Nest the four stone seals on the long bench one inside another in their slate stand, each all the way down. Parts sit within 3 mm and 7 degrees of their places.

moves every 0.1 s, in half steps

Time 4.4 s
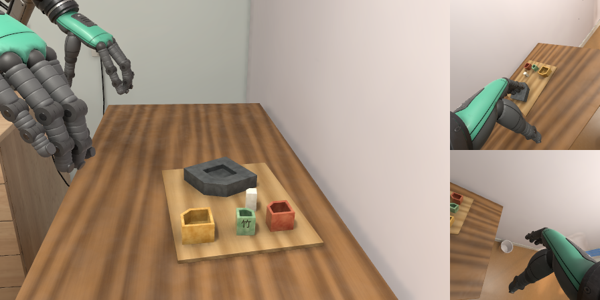C523 R455535335499600500597501477096t515488623i521606624m504606625r487607622l472604602e394512267 L438549442500600499403500523096t515512623i521394624m504394625r487393622l472396602e363560477

hold
R497492501 L497492501e510506502
R496474500e501488503 L496476500501500498500e528504502
R495454502499500497500e498474505 L495456502e535492501
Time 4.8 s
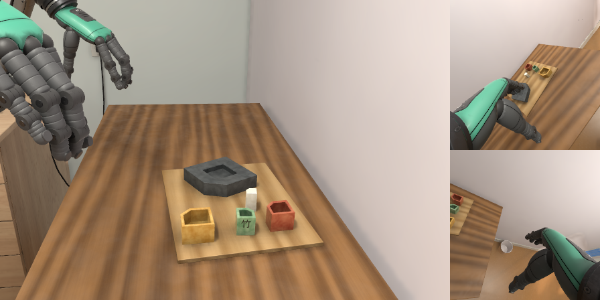C523 R455533335499600500597501477096t515488623i521606624m504606625r487607622l472604602e394511268 L437546442500600499403501524096t515512623i521394624m504394625r487393622l472396602e366561477

R495446502e494464508 L496446500499500497500e536476499
R496450500e492462507 L497448501e529470498
R501460498e493466506 L500458500e519468498
R505466498e494468504 L503464499e514468498
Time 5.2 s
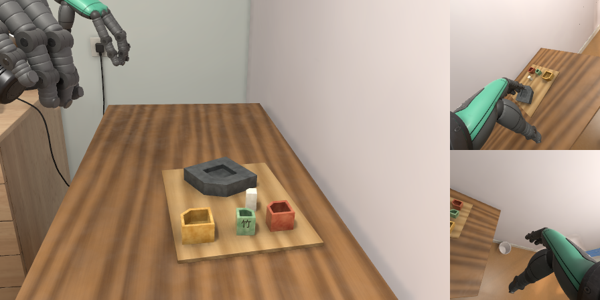C523 R454521335500600500597500477096t515488623i521606624m504606625r487607622l472604602e392503269 L437535443501600499403501524096t515512623i521394624m504394625r487393622l472396602e372555477

R505470498e496468505 L503466499502500501500e515472496
R503478499501500503500e496470500 L503476499e511478494
R503494499 L503492499501500503500e512494493
R503504499 L503502499
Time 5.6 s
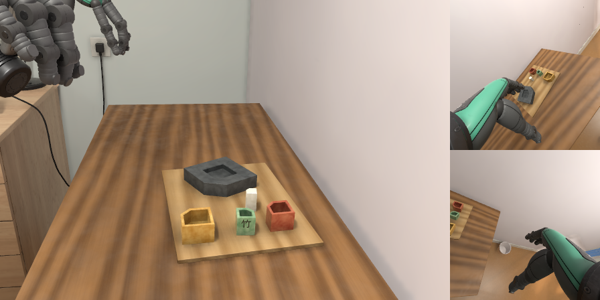C523 R455518335499600500597501477096t515488623i521606624m504606625r487607622l472604602e391497270 L437531442500600499403500524096t515512623i521394624m504394625r487393622l472396602e375551476

L503502499500500500500
hold
hold
B501499499
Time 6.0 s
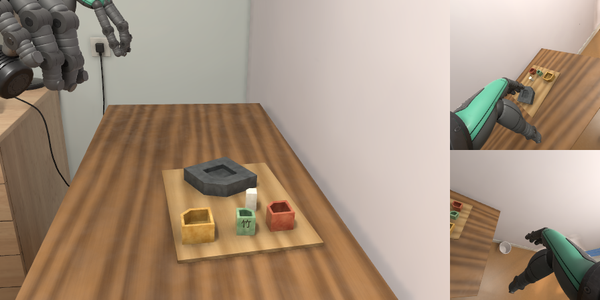C523 R455518335499600500597501477096t515488623i521606624m504606625r487607622l472604602e391498270 L438531442500600499403500524096t515512623i521394624m504394625r487393622l472396602e375551476

B506495493
B515489485
L505500494 B522485478
B523484477
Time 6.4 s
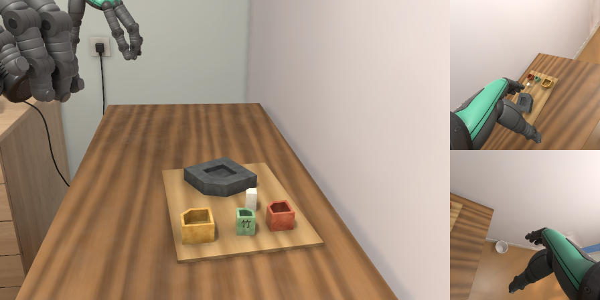C523 R459518323499600500596501472096t515488623i521606624m504606625r487607622l472604602e392498263 L447531431500600499404500528096t515512623i521394624m504394625r487393622l472396602e384551469

B517488482
B508494492
hold
hold
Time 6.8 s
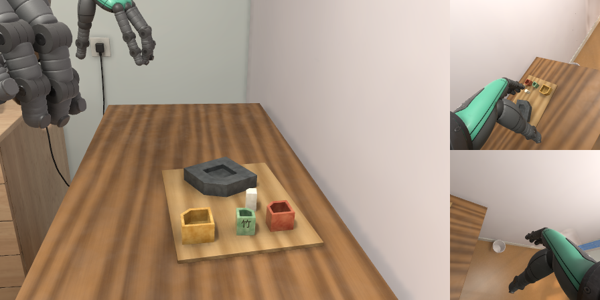C523 R461518317499600500595501470096t515488623i521606624m504606625r487607622l472604602e393498256 L451531425500600500405500531096t515512623i521394624m504394625r487393622l472396602e392551463

hold
hold
hold
hold
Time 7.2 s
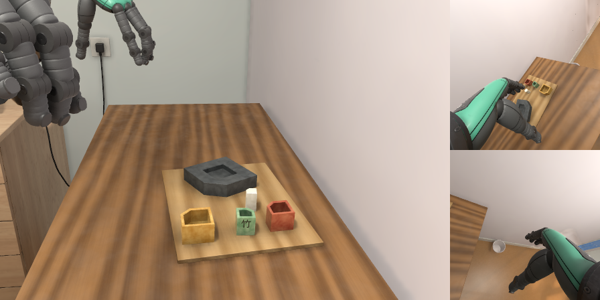C523 R461518317499600500595501470096t515488623i521606624m504606625r487607622l472604602e393498257 L452531425500600500405500531096t515512623i521394624m504394625r487393622l472396602e391551463

hold
hold
hold
hold
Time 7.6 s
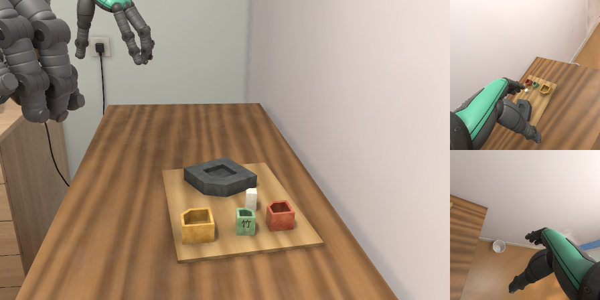C523 R461518317499600500595501470096t515488623i521606624m504606625r487607622l472604602e393498256 L451531425500600499405500530096t515512623i521394624m504394625r487393622l472396602e391551463

Lr500502501
Li501500500m501500500r500525500l501510505
Li502500500m502500500r501555484l504540505
Li502500500r502558458l507562483
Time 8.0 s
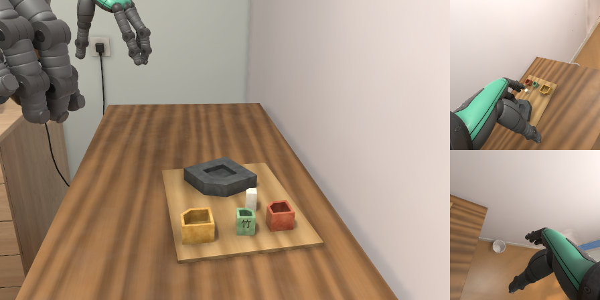C523 R461518317499600500595501470096t515488623i521606624m504606625r487607622l472604602e393498256 L451531425500600499405500530096t515512623i523395624m505394625r488439613l475426609e391551463

Lr502535448l506549456
Lr501510464l503521458
Ll500501479
Ll500500494
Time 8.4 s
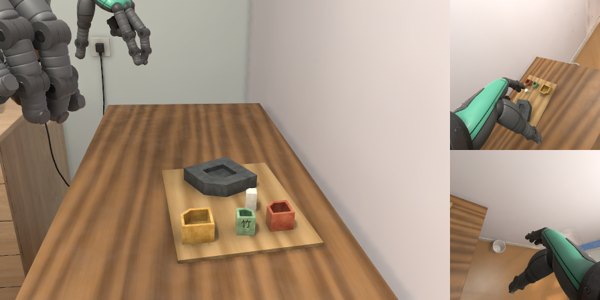C523 R461518317499600500595501470096t515488623i521606624m504606625r487607622l472604602e393498256 L451531425500600499405500530096t515512623i523394624m506394625r490459567l478461564e391551463

L503504499500502500500t500497501i500506501m500503500l500500495
L511520494500510500500t500491501i500512501m500509500
L524540488500520500500t500488501i500512500m500512500
L538558480500530500500t500492500i501505500m500511500
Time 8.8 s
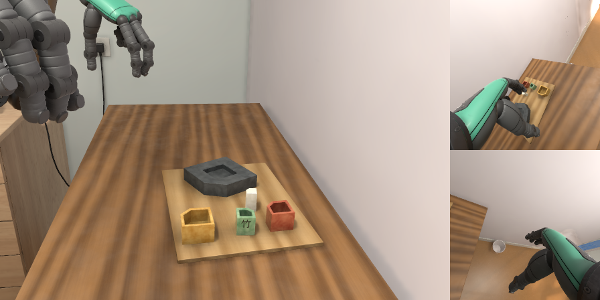C523 R461518317499600500595501470096t515488623i521606624m504606625r487607622l472604602e393498256 L454535424500600500407500538084t515503624i523406625m506403625r490460567l478461560e391554463

L547572478500538500500t500496500i501502500m500505500
L551582475500544500500t500497500i500503500r500500499
L554588471498546499500t500491501i500506500m500503500r500500498l501499498
L554588471498546499500t500497500i500501500m500502500r500500499l501500500
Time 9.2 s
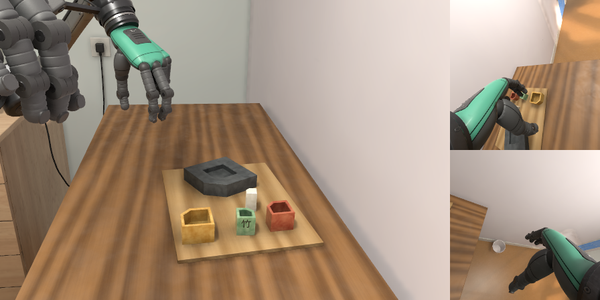C523 R461518317499600500595501470096t515488623i521606624m504606625r487607622l472604602e393498256 L465553419499600500423500564072t515497625i524411625m506408625r490460566l478461559e390557462

L556588472499546497500t500501500i500498500m501500500
L556588472499546497500r500500501l500500501
L555588470498546499500m500499500e526452506
L553586469498546499500e539424504
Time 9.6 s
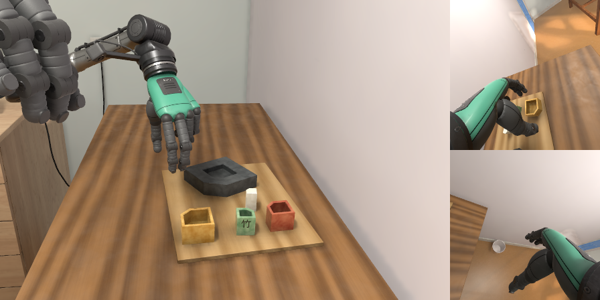C523 R461518317499600500595501470096t515488623i521606624m504606625r487607622l472604602e393498256 L477572412499600499449500586073t515497625i524409625m507409625r490460566l479461559e394551462

L549584472498544499500e550382498
L547578479498538499500e561348481
L544568487499532497500e575366456
L535554486499524497500e567430453
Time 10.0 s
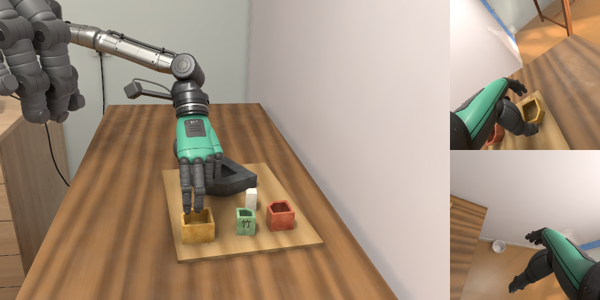C523 R461518317499600500595501470096t515488623i521606624m504606625r487607622l472604602e393498257 L487589408499600500476500597074t515497625i524409625m506408625r490460566l478461560e407523458

L525536484499518497500e550480466
L512518492
L503504497
hold
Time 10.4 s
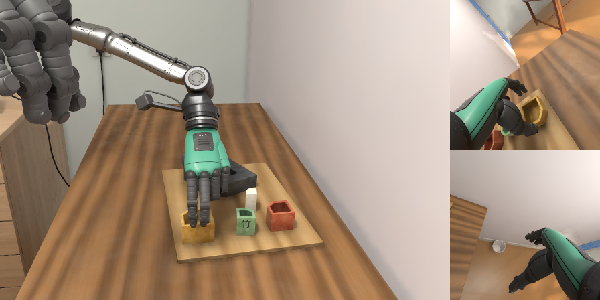C523 R461518317499600500595501470096t515488623i521606624m504606625r487607622l472604602e393498256 L490594406500600499484501599074t515498625i524409625m506408625r490460566l478461560e413521453

L500498500500500500500
hold
hold
hold
L498498499
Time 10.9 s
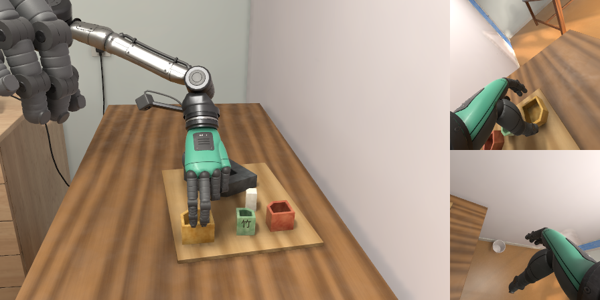C523 R461518317499600500595501470096t515488623i521606624m504606625r487607622l472604602e393498256 L490594406500600499484501599074t515498625i524409625m506408625r490460566l478461560e414521453

hold
hold
L503510503
L504522506501500498500
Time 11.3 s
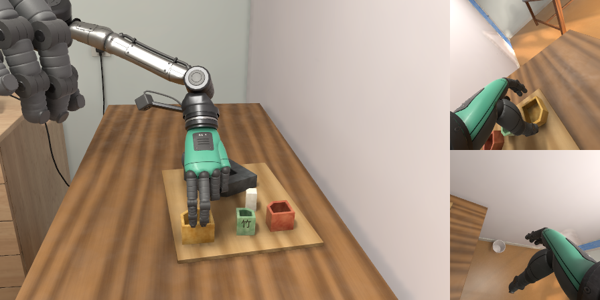C523 R461518317499600500595501470096t515488623i521606624m504606625r487607622l472604602e393498256 L490594406500600499484501599074t515498625i524409625m506408625r490460566l478461560e414521453

L503530503
L499530502t500498500i500503500m500503500
L500524500t500493500i500509500m500508500
L500516500t500489500i500513500m500512500
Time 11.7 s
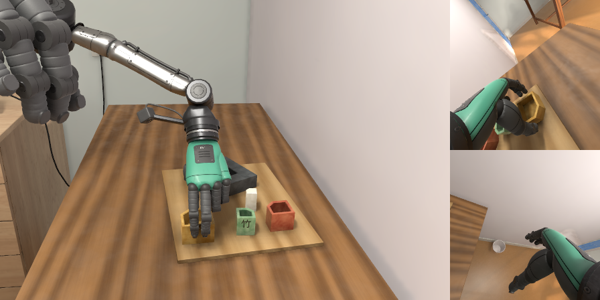C523 R461518317499600500595501470096t515488623i521606624m504606625r487607622l472604602e393498256 L491601407501600500484500599067t515495625i524413625m506412625r490460566l478461560e415522452

Lt500489500i500512500m500512500
Lt500502500i500505500m500506500
Lt500501500i500501500m500500499
Lt501485498i499506499m500505498r500500498l500500499
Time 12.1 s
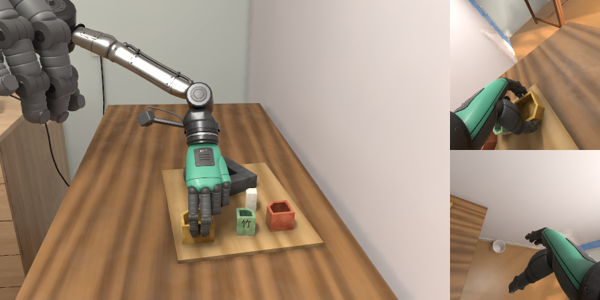C523 R461518317499600500595501470096t515488623i521606624m504606625r487607622l472604602e393498256 L491601407501600500484500599056t515492625i524421625m506421625r490460566l478461560e415522452

Lt502469495i499512498m500511497r500500497l501500497
Lt503461491i498517497m500517496
Lt503464492i498518497r500500497l501499497
Lt503462490i498521496m499520495r500500497
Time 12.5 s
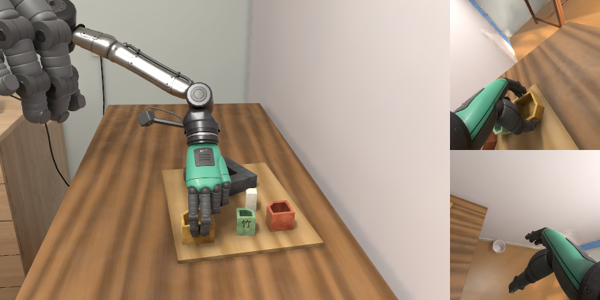C523 R461518317499600500595501470096t515488623i521606624m504606625r487607622l472604602e393498256 L491602407501600500484500599052t515488624i524421625m506421625r490460563l479461557e415522452

Ll501499498
L499498497r500500497l500500498
hold
Lt502463491i499520497m500519495r500499497l500500498
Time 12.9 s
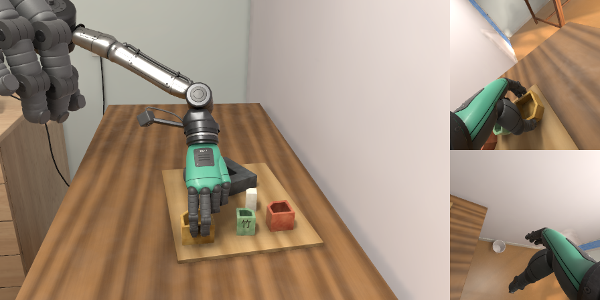C523 R461518317499600500595501470096t515488623i521606624m504606625r487607622l472604602e393498256 L491601407501600500484500599052t515488624i523422625m506422625r490460560l479460554e415522452

L500498500
Lt502466492i499518497m500517495r500499498l500499498
L499484502500498500500t502468494i498516497m499516496r500499498
L500462504500494500500t501470494m499515496l500499499
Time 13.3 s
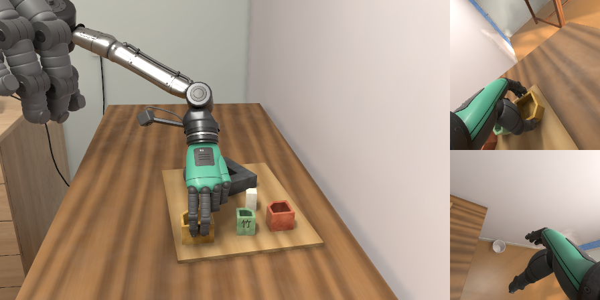C523 R461518317499600500595501470096t515488623i521606624m504606625r487607622l472604602e393498256 L491601407501600500483500599052t515489625i524422626m506422625r490459557l478459552e415522452

L504450519500478500500t501471494i499515497r500499499
L508456542500454500500m500514496r500499499
L510470557500438500500t502470494i499515497m500515496
L511482556500436500500t502468493i498516497m500516495
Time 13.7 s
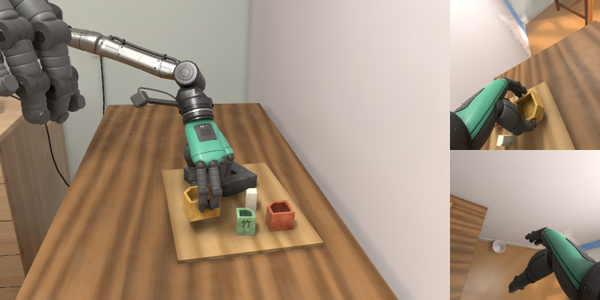C523 R461518317499600500595501470096t515488623i521606624m504606625r487607622l472604602e393498256 L492592415501600500455501589052t515489624i524422625m506422625r490457556l478459551e405527459

L512490552500436500500t502467493e448620523
L514492557500430500500e456610509
L515492568500424500500e460572504
L514492570500422500500e467542502
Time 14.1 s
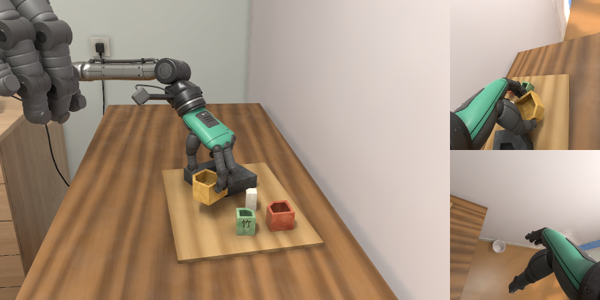C523 R461518317499600500595501470096t515488623i521606624m504606625r487607622l472604602e393498256 L494591425501600499421501561052t515489624i524422625m507422625r490457556l478459551e395549463

L514492570502422501500
L514492570502422501500
L514492570502422501500
L513492567500422500500
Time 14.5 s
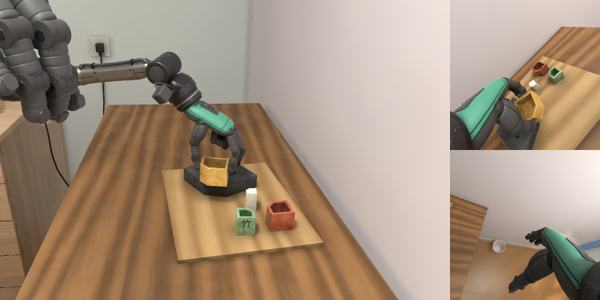C523 R461518317499600500595501470096t515488623i521606624m504606625r487607622l472604602e393498256 L498590442500600499400500501052t515489624i524422625m507422625r490457556l478459551e391552463

L513492567502426501500
L510492562502432501500
L510496553502442501500
L505508536502458501500
